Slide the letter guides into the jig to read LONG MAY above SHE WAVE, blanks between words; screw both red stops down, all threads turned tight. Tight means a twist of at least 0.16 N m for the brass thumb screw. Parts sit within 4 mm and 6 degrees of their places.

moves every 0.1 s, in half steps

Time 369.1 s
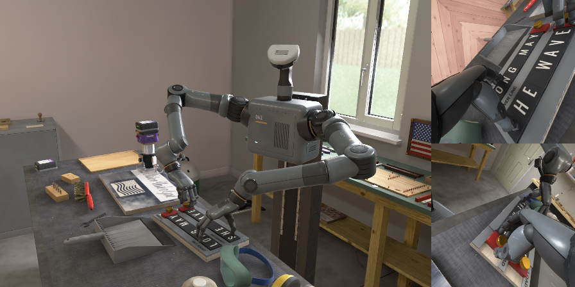C516 R471658591500600500580500440034t517522623i526572625m506572624r487540566e453564679 L500660535498600499599502516096t518509622i529394623m506393624r482393621e610590521

R499500497501394498500
R498502496502392501500 Lm500501501
R497504498502392501500e499520411
R497502498502392501500
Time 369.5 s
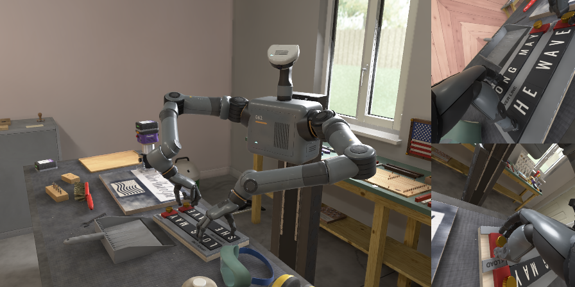C516 R471658591501600499599500514034t517522623i526572625m506572624r487540566e451570662 L500660535498600499599502516096t518509622i529394623m506393624r482393621e610590521

R497502498502392501500 Lm500501502
R497504498502392501500e513510430
R495502497501392503500
R495502497501392503500e514498450 Lt500501501m500501501
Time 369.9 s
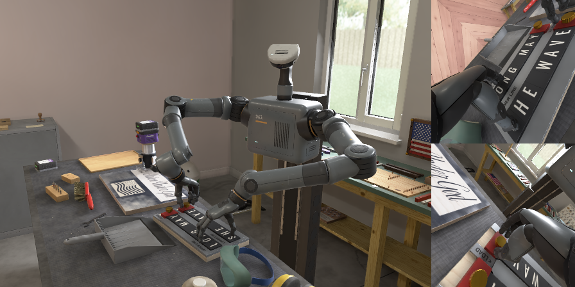C516 R471657591502600499559500580034t517522623i526572625m506572624r487540566e454572647 L500660535497600499599503516096t518509622i529394623m506393625r482393621e610590522

R497504498502390504500 Lt500501500
R497502498502390504500e511488473
R497502498501392503500 Lt500500499m500501500
R498500496499408502500 Lt500499500
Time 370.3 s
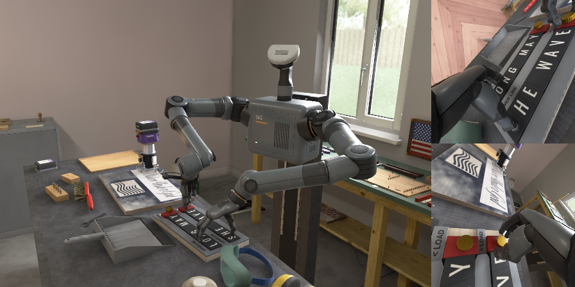C516 R471657591501600500483500599034t517522623i526572625m506572624r487540566e456570641 L500660535497600499599503516096t518510622i529394623m506393625r482393621e610590522

R497500498499436502500 Lm500501500
R498502499500464500500e501490498
R498502499500486500500
hold
